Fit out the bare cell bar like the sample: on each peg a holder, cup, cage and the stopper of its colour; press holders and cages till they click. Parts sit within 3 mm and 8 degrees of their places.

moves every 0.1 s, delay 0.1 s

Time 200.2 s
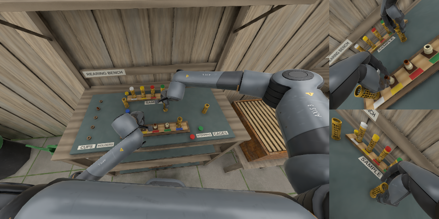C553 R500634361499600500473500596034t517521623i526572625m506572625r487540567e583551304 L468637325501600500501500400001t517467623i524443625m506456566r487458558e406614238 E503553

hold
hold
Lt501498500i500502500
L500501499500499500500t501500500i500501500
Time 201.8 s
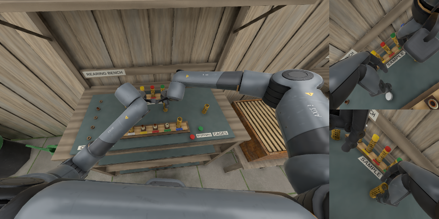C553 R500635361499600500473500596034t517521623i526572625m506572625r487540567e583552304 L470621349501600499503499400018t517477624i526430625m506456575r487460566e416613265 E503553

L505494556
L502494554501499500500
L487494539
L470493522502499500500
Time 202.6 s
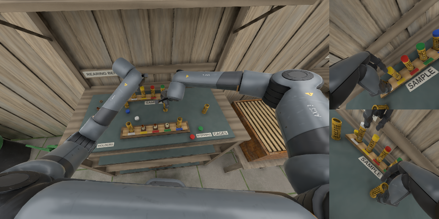C553 R500635361499600500473500596034t517521623i526572625m506572625r487540567e583552304 L458616381501600499504499400018t517477624i526430625m506456575r487460567e419604284 E503553

L460500500
L458500498500499500500
L458501495
L457502492500499500500
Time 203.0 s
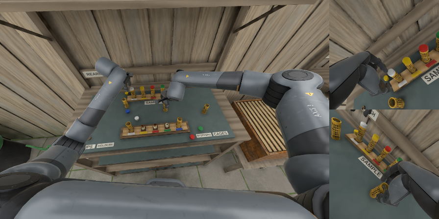C553 R500635361499600499473500596034t517521623i526572625m506572625r487540567e583552304 L440616381501600499505499400018t517477624i526430625m506456575r487460567e410602280 E503553

L458504490501499500500
L458505489500499500500
L457507487500499500500
L456508485500499500500
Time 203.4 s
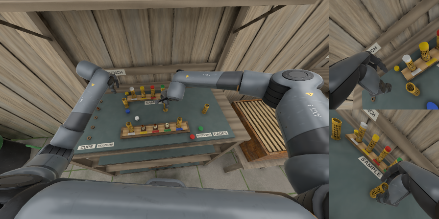C553 R500635361499600500473500596034t517521623i526572625m506572625r487540567e583552304 L422618377501600500506499400018t517477624i526430625m506456575r487460567e403602272 E503553

L457510483500499501500
L458511483500499501500
L459515483500499500500
L461518484500499500500
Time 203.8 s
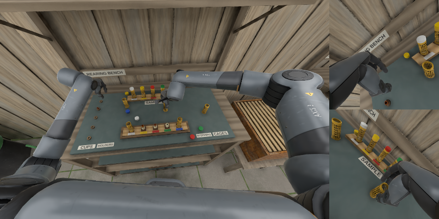C553 R500635361499600500473500596034t517521623i526572625m506572625r487540567e583552304 L403622371501600500508500400018t517477624i526430625m506456575r487460567e397602262 E503553

L466523485
L472526488500499500500
L482524492
L491520496
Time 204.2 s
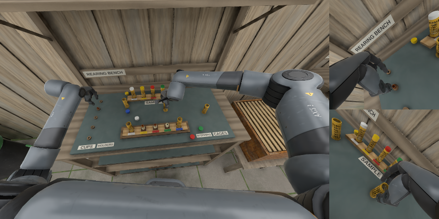C553 R500635361499600500473500596034t517521623i526572625m506572625r487540567e583552304 L388631365501600500509500400018t517477624i526430625m506456575r487460567e394603254 E503553

L498512499
L500504500
hold
hold
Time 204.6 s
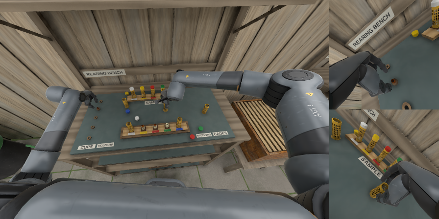C553 R500635361499600500473500596034t517521623i526572625m506572625r487540567e583552304 L386637364501600500509500400018t517477624i526430625m506456575r487460567e395604252 E503553

hold
Rt500503500i500498500m500497500
Rt500505500i500496500m500495500
Ri500496500m500495500
Rt500504500i500496500m500495500
Rt500504500i500495500m500495500
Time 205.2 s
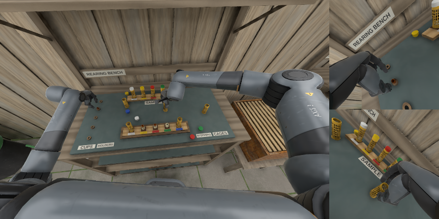C553 R500635361499600500473500596026t517525623i526569625m506568625r487540567e583552304 L386637364501600500509500400018t517477624i526430625m506456575r487460567e395603252 E503553

Rm500495500
Rt500499500i500495500m500499500
Ri500495500m500501500
Rt500503499i500499500m500498499
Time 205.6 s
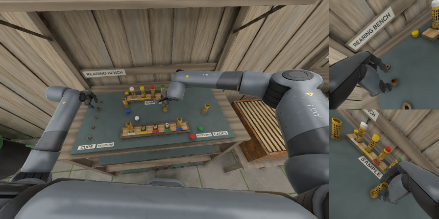C553 R500635361499600500473500596021t517527624i525564625m506564625r487540567e583552304 L386637364501600500509500400018t517477624i526430625m506456575r487460567e395603252 E503553

Rt501509498i500500499m500496498r500500498
R500499500t501508499m500496499r500500497
R499491500t501506499r500500497
R498482498i500497499r500500497
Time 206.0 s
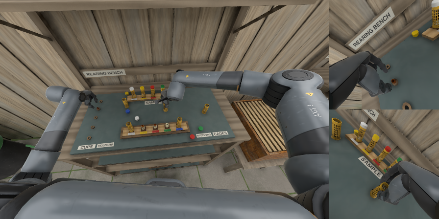C553 R500634361499600500473500596020t517528623i525564624m506564624r487540566e583552304 L386637364501600500509500400018t517477624i526430625m506456575r487460567e395603252 E503553

R493473492t500506499m500496499r500500497
R487468485r500500497
R479468476r500500497
R471473468t501507498m500496498r500500497
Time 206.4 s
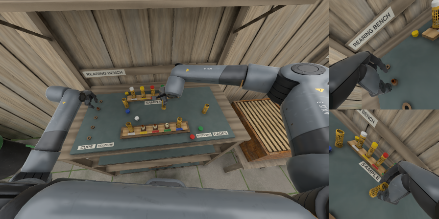C553 R497624358499600500473500596020t517528624i525564624m506564625r487540562e583546304 L386637364501600500509500400018t517477624i526430625m506456575r487460567e395603252 E503553

R466481463t501508498m500495498r500501498
R465487461i500496499r500501498
R465492461t501509498
R466494462m500495498r500501498
